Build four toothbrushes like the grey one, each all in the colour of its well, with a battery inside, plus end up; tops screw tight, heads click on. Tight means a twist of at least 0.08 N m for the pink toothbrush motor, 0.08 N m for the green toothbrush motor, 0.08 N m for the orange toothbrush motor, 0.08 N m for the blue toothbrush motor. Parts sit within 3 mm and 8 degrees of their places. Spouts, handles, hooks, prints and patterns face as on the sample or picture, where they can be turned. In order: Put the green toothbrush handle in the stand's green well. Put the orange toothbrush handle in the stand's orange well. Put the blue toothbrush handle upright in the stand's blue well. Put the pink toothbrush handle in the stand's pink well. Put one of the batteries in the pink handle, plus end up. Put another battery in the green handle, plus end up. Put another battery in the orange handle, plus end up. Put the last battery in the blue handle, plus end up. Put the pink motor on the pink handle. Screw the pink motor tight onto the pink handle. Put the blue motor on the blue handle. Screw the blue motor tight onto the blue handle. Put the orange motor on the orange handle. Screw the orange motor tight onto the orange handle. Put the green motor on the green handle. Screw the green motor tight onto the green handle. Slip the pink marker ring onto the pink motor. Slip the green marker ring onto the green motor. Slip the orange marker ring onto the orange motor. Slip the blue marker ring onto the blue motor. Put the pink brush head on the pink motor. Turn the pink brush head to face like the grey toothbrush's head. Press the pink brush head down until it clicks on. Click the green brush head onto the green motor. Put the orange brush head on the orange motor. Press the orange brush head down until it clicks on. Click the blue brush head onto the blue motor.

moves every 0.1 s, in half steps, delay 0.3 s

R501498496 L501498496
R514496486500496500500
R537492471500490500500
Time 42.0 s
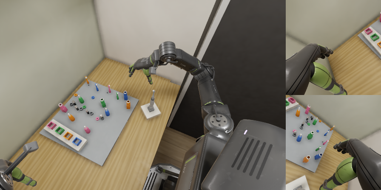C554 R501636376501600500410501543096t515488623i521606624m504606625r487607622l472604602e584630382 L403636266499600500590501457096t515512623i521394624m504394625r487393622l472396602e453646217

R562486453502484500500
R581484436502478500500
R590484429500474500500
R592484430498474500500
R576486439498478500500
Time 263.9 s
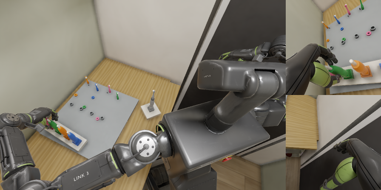C554 R612622383500600500442500582096t515488623i521606624m504606625r487607622l472604602e686604327 L391670327500600499501499400030t515475625i523431625m506431625r490460565l479461559e434620245

L497498504500418502500e506492491
L497498504502418500500e500504502
L497500504502414500500
L497498504500408500500
L498500502498412500500
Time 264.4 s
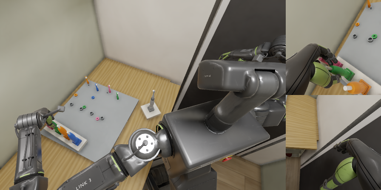C554 R612622383500600500442500582096t515488623i521606624m504606625r487607622l472604602e686604327 L391670328500600500569499428030t515475625i523431625m506431625r490460566l479461560e437619241

L496498501500422502500
L498500502500446502500
L500500500500474500500
L500498500
hold
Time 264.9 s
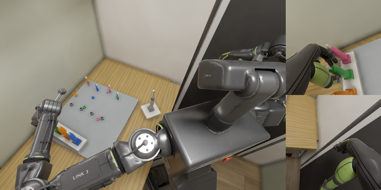C554 R612622383500600500442500582096t515488623i521606624m504606625r487607622l472604602e686603327 L390670328500600501600500491030t515475625i523431625m506431625r490460566l479461560e432617250

hold
L502498498t500494500i500504500m500504500
hold
L500498498t500494500i500504500m500505500
Lt500495500i500504500m500505500
Lt500495499i500504500
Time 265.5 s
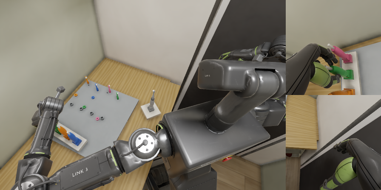C554 R612622383500600500442500582096t515488623i521606624m504606625r487607622l472604602e686603327 L390670328500600500600500494025t515473625i524433625m506433625r490460566l479461560e431617251

Lt500500499i500504500m501500500
Li500504500
L502498500498504500500i500505500m500499500e502508500
L502498500498524500500t501490498i500502499m499505498r500499499l500500499
L502498500500550500500t502482495i499504498m499508497r500500497l500500497
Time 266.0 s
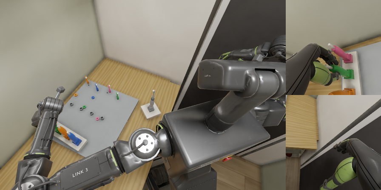C554 R612622383500600500442500582096t515488623i521606624m504606625r487607622l472604602e686603327 L390670328500600500600500494018t515470624i524439625m506436626r490460566l479461560e431617251

L502500500500574500500l501500497
L504500501500588498500t500484495i499506498m500509497r500500497
L502500500500590498500t499483494i498508497m500510496r500500497l501499497
L500498500502584500500t499481493i498509496m500511495r500500497e511482480
L500498500502580500500t500479492i498510496m500512495r500500497
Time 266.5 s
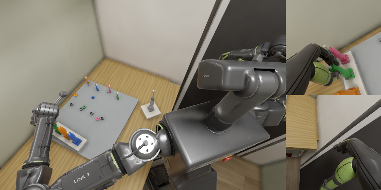C554 R612622383500600500442500582096t515488623i521606624m504606625r487607622l472604602e686604327 L391670328500600499589499454013t517466624i524440625m506436625r490460564l479461557e436618242

L500498500502578500500r500500497l500500498
L502498502500578500500t500479492i499509497l500500498
L502500502500582500500r500499497l500500498
L502500500500588498500
L502500500500592500500
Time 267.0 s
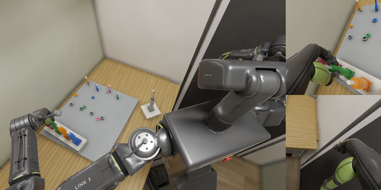C554 R612622383500600500442500582096t515488623i521606624m504606625r487607622l472604602e686603326 L391670327500600500533500405012t517466624i523441624m506437625r490460559l479460553e436616242

L502500500500596500500t499479492i498508497r499499499l500499499
L500500500500598500500
L500500500500598500500
L502500502500588500500r500498499l500499499
L502500502500572500500
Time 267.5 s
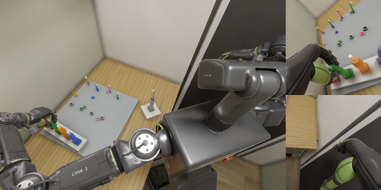C554 R612622383500600500442500582096t515488623i521606624m504606625r487607622l472604602e686603326 L391670327500600500452500412012t516466624i524441624m506437625r490459557l479459552e428615259

L502498500498546500500
L502500498498520500500
Lt498483494i499506498m500511496
Lt498486495i499505498m500510496
hold
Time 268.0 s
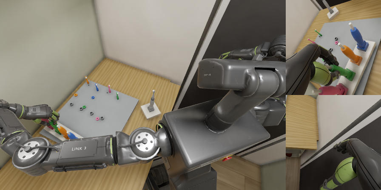C554 R612622384500600500442500582096t515488623i521606624m504606625r487607622l472604602e686603326 L390670327500600500410500457012t516466624i524441624m506436625r490457556l478458550e425614276

L502498500t500493498i499502499m500505498
Lt501500500i500499500m499500500
L500496500t500502500i500497500m500498500
Lt500504500i500496500m500496500
L502498502500482500500t500507500i500493501m500494500r500501502l500501501
L502498502500458502500t500507500i500494501r500502506l501502505
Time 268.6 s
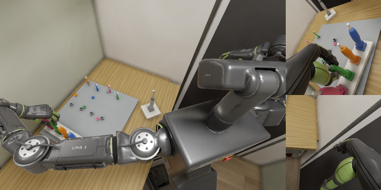C554 R612622383500600500442500582096t515488623i521606624m504606625r487607622l472604602e686603326 L391670327500600500409500458015t516467624i524440624m506435626r490457556l478458550e425614276

L502498500500432502500i500495501m500499500r500501505l500502504
L502498498500412500500t499502500r500501503l501501506
L502498498500402500500r500500502e532516398
Re499506504 L502496500500400500500r500500502l501500504
L501496504502402502500r500500502l500500502e539516419
